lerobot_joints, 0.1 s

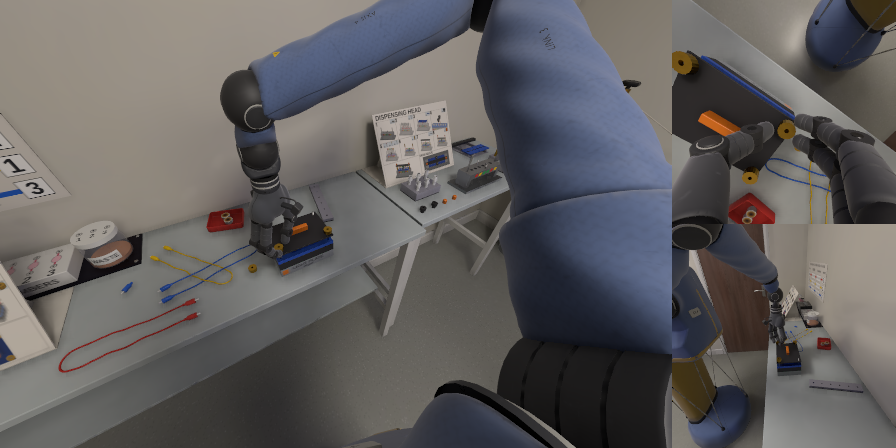R joints 121 28 -115 124 -67 17 56, 608 -76 123, 0 0 -100, -61 79 0, 25, tips 0 -25 176, 15 23 178, -15 23 178. Torso joints 620. Base. Camera 133 -38 593, 69 -29 -66, -39 -92 0
{"j1.pos": 121.1, "j2.pos": 28.5, "j3.pos": -114.7, "j4.pos": 124.5, "j5.pos": -67.4, "j6.pos": 17.1, "j7.pos": 56.0, "grip.pos": 16, "thumb_x.pos": 0.0, "thumb_y.pos": -24.8, "thumb_z.pos": 176.4, "index_x.pos": 15.2, "index_y.pos": 22.7, "index_z.pos": 177.9, "middle_x.pos": -15.2, "middle_y.pos": 22.9, "middle_z.pos": 178.4, "t1.pos": 619.6, "forward.pos": 0.0, "left.pos": 0.0, "turn_left.pos": 0.0}

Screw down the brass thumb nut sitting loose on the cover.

{"j1.pos": 122.2, "j2.pos": 27.9, "j3.pos": -116.1, "j4.pos": 124.5, "j5.pos": -66.0, "j6.pos": 17.3, "j7.pos": 33.0, "grip.pos": 16, "thumb_x.pos": 0.0, "thumb_y.pos": -24.9, "thumb_z.pos": 176.3, "index_x.pos": 15.2, "index_y.pos": 22.8, "index_z.pos": 177.8, "middle_x.pos": -15.2, "middle_y.pos": 22.7, "middle_z.pos": 178.4, "t1.pos": 619.3, "forward.pos": 0.0, "left.pos": 0.1, "turn_left.pos": 0.0}
